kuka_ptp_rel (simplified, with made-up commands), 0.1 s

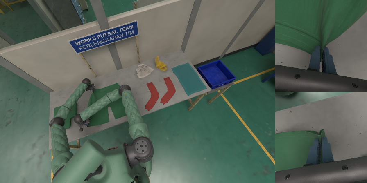R joints 77 5 -100 106 72 -78 104, 532 257 906, 1 10 -100, 1 100 10, 6. L joints 68 24 -77 67 65 -87 42, 956 146 862, 3 8 -100, 0 100 8, 7. Torso joints 768. Base. Camera 45 -273 2160, 46 -8 -88, -33 -94 -9

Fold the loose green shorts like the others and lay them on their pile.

R: PTP_REL {A1 0.87, A2 1.36, A3 0.52, A4 1.57, A5 0.70, A6 0.78, A7 0.00}
R: GRIP(7.2)
L: PTP_REL {A1 0.43, A2 -0.18, A3 -0.16, A4 0.47, A5 -0.33, A6 -0.71, A7 0.70}
L: GRIP(7.4)
